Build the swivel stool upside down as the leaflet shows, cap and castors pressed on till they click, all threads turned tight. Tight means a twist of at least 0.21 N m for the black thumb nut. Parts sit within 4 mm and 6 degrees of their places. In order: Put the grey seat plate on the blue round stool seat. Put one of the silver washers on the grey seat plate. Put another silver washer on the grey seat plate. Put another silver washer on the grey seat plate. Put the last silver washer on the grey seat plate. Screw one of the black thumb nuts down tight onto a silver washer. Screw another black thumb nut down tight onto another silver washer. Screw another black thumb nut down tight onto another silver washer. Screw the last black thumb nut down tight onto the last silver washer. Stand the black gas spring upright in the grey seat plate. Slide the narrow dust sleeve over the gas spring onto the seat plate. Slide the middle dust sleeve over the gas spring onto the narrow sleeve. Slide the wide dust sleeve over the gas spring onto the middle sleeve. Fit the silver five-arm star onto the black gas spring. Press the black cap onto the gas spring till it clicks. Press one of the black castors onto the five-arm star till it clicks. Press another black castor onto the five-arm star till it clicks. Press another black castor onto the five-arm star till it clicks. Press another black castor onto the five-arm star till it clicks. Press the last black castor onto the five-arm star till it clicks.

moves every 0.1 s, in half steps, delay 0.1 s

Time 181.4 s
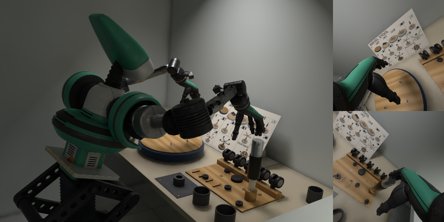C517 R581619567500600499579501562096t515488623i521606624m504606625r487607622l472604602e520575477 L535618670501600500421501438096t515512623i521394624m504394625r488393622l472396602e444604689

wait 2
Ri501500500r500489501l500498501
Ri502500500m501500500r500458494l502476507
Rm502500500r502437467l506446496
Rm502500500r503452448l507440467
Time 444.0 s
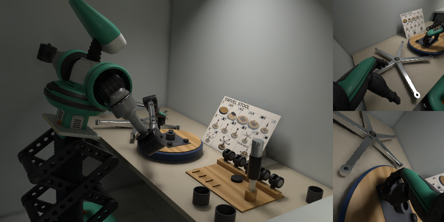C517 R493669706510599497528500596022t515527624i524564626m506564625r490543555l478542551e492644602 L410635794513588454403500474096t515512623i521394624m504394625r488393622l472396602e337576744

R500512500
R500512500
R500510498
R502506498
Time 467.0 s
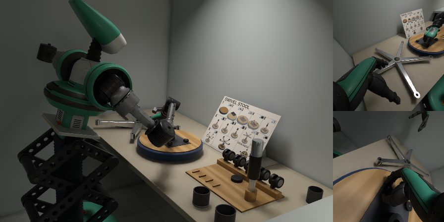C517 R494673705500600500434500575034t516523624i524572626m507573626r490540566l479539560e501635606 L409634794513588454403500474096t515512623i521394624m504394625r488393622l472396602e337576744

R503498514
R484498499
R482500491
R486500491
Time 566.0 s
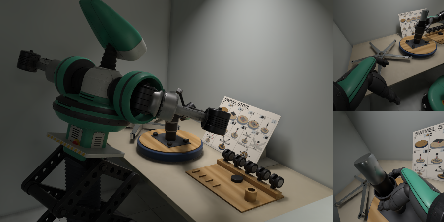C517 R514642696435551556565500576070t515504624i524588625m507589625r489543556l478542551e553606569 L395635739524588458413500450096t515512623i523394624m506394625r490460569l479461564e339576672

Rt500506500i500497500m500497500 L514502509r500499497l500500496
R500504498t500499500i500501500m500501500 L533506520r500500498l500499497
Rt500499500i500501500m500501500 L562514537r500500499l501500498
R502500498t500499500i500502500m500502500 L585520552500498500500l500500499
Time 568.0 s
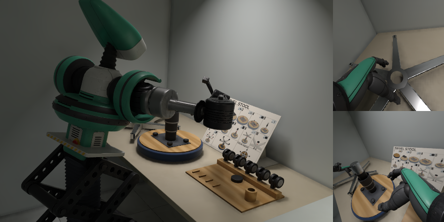C517 R545622645440568543558498582084t515497624i523596625m506596625r490540566l479538559e546585523 L462673781530595489467499406096t515512623i523394624m506394625r490460566l478461560e384602704

R558510383493492490500e444516433
R560508381491492488500e447518441
R560510383491494488500e451518450
R560506383491494488500e456512458
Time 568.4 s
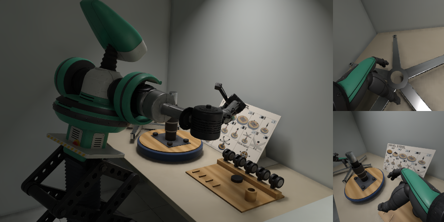C517 R558624621444574538554498584084t515497624i523596625m506596625r490540566l479538559e535588508 L462673781530595489467500406096t515512623i523394624m506394625r490460566l478461560e383603704

R560510381492494490500e462512466
R560510381492494490500 L500500498
R560512381492494490500
R560512381494494492500
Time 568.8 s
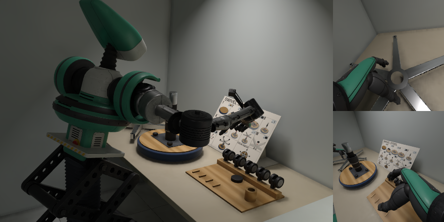C517 R571626597448579532551498586084t515497624i523596625m506596625r490540566l479538559e526590501 L462673781530595489467500406096t515512623i523394624m506394625r490460566l478461560e384602704

R560512381494494492500
R556514381492494490500e492504494
R548518389492494490500e498506498
R537520404492494490500
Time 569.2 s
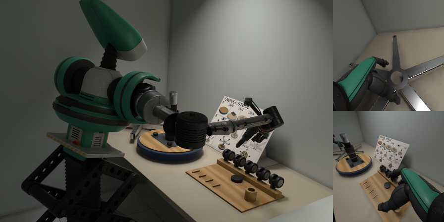C517 R583629572452583527547498588084t515497624i523596625m506596625r490540566l479538559e522591498 L462673781530595489467500406096t515512623i523394624m506394625r490460566l478461560e384602704

R519520435489494489500
R502518468490496491500
R495510490494496494500
hold
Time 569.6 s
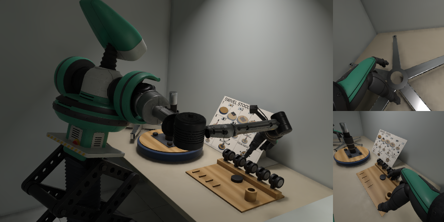C517 R586632561457588521544500590084t515497624i523596625m506596625r490540566l479538559e521592497 L462673781530595489467500406096t515512623i523394624m506394625r490460566l478461560e384602704

R500500498
hold
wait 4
L502512506
L507526512502502500500
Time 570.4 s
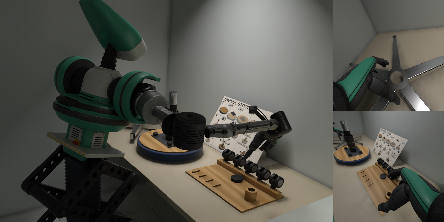C517 R586633561457588520543501590084t515497624i523596625m506596625r490540566l479538559e521591497 L462673781530595489467500406096t515512623i523394624m506394625r490460566l478461560e384602704

L507536510
L502538506500502498500
L500536502
L500530500
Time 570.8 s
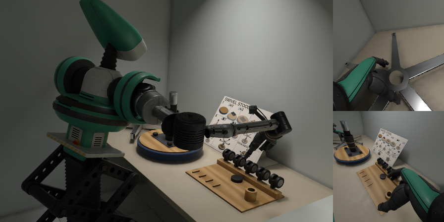C517 R586633561457588520543501590084t515497624i523596625m506596625r490540566l479538559e521591497 L463679783531595489466500406096t515512623i523394624m506394625r490460566l478461560e388606704

L500518498
L498506500
hold
hold
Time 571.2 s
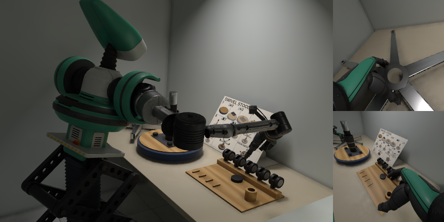C517 R586633561457588520543501590084t515497624i523596625m506596625r490540566l479538559e521591497 L463683783531594489466500406096t516513623i523394624m506394625r490460566l478461560e390608704

L500502500i500509501m500506500
L502502500i500514501m500511500
Li500513500m500512500
L502502500i501511500m500512500
Li501512500m500512500
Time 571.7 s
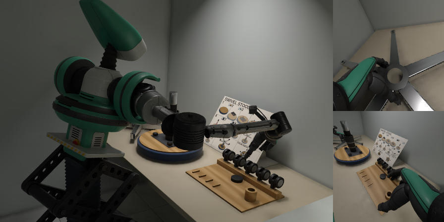C517 R586633561457588520543501590084t515497624i523596625m506596625r490540566l479538559e521591497 L463683783531594489466500406092t516514623i523408625m506404625r490460566l478461560e390608704

Lt499498501i500508500m500501500
Lt499477505i499506500m500508499r500499498l501499499
Lt500455504i499513499m499517497r500500497l501500497
Lt501440499i499522497m499526495r500500497l501500497
